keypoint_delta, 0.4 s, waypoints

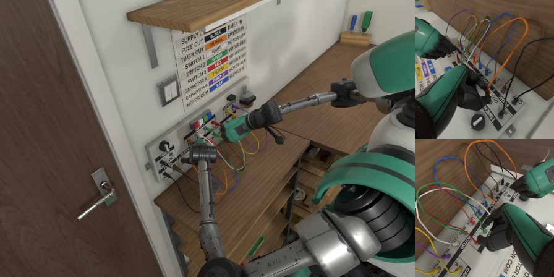R 22 642 825, -30 51 81, -81 32 -50, 8, tips 15 31 125, 16 64 126, 7 43 72, -10 40 65, -22 39 59. L -135 648 694, -74 54 40, -62 -33 -71, 0, tips 12 -36 124, 16 -58 126, 7 -44 65, -10 -42 58, -22 -41 53. Base. Camera 831, -6 63 78, 100 9 0

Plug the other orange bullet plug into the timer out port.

R510504509504501499510498505t500501499i501500500m499500502r500500501l500500500 L477508519503501504497498498t501492498i501507498m500499500r500499499l501500500
